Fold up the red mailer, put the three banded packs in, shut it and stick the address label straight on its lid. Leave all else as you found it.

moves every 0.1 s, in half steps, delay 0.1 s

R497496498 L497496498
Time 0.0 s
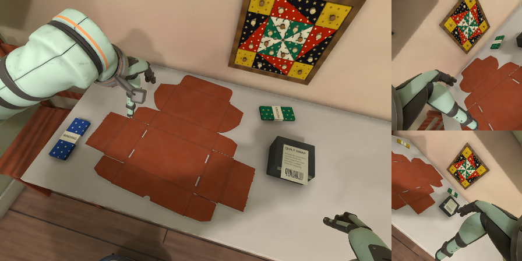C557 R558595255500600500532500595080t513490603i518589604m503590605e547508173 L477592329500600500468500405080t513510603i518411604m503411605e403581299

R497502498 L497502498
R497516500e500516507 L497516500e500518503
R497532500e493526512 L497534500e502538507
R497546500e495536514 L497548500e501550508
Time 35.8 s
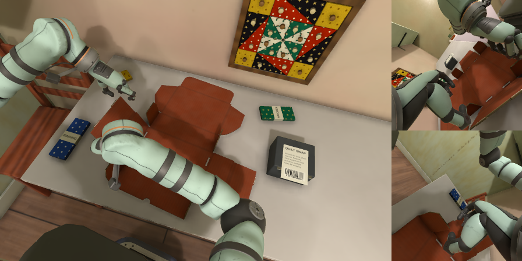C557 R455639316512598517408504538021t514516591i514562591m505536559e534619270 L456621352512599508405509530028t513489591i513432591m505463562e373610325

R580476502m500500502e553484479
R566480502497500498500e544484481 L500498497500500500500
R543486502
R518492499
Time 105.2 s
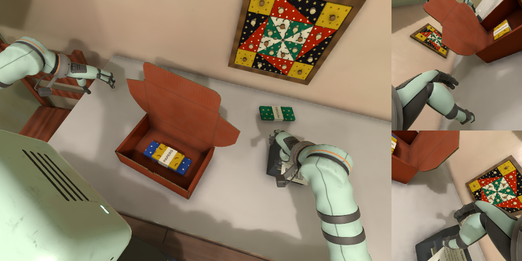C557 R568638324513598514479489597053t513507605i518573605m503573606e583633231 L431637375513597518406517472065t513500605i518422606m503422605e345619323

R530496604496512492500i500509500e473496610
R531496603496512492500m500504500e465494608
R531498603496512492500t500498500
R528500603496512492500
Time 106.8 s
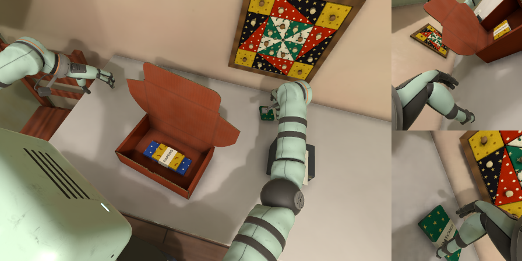C557 R584657377526597500499501600078t513494604i518585606m503585606e557626284 L431637375513597518406518472065t513500605i518422606m503422605e345619323

R499522494t500509500i500492500m500492500
R500526493t500512500i500489500m500489500
R500522493t500511500i500490500m500489500
R499512494t500501500i500490500m500488500
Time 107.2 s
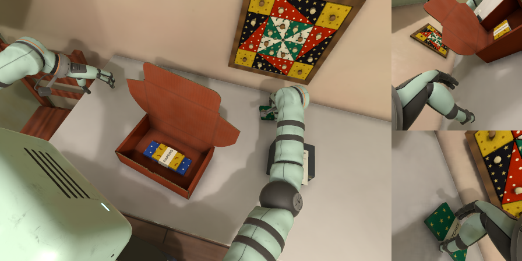C557 R585663377526597500499501600060t513503605i518575606m503576606e557628283 L431637375513597518406518472065t513500605i518422606m503422605e345619323

Rt500499500i500501500m500495500
Rt501508500i500499500m500500499
Rt501518499i500497500m500501499
R501500496t501521499i500493500m500498500
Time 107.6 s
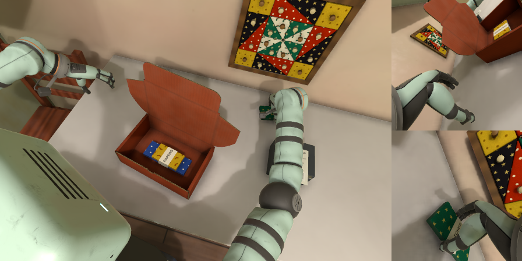C557 R585663377526597500499500600057t513504605i518573606m503573605e557629283 L431637375513597518406518472065t513500605i518422606m503422605e345619323

R501496496t501518499i500491500m500495500
R501476496i500488499m500492499
R500456497 L500496497
R498464496
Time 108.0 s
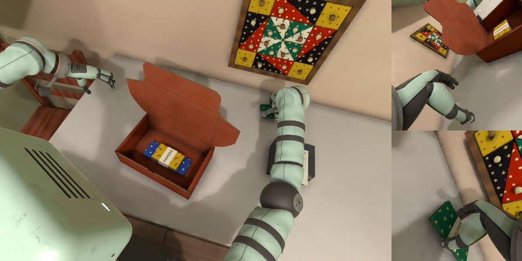C557 R585661377526597500499500600054t513507605i518573605m503574605e558629283 L431638375513598518406517472065t513500605i518422606m503422605e345619323

hold
hold
hold
R493476475500502500500
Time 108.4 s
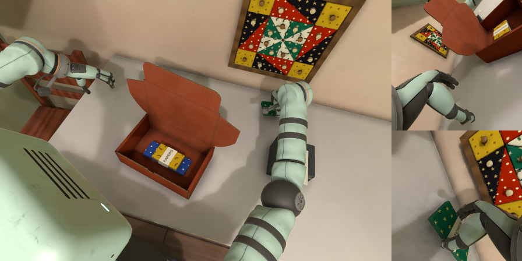C557 R585658377526597500499500600054t513506605i518573605m503573605e558627284 L431637375513597518406518472065t513500605i518422606m503422605e345619323

R486452452500506500500
R480434436502508501500
R479426427502510501500t500517498i500490500
R477424423499510502500
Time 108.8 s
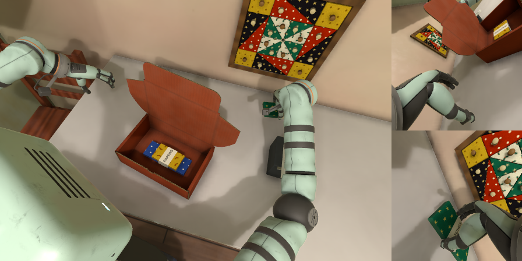C557 R581647367526597500504499600054t513506605i518573605m503573605e565629276 L431637375513597518406518472065t513500605i518422606m503422605e345619323

R477426423497510500500
R476428422497510500500e533472459
R474432418499512502500
R473438413499512502500
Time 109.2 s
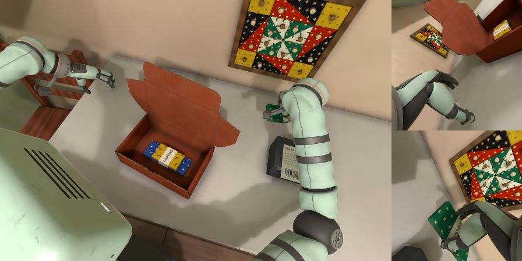C557 R576632350526596497511500599054t513506604i518573605m503573605e573626266 L431637375513598518406518472065t513500605i518422606m503422605e345619323

R474446408499512502500
R473454405499512502500
R470462403499510502500
R468468402499510502500
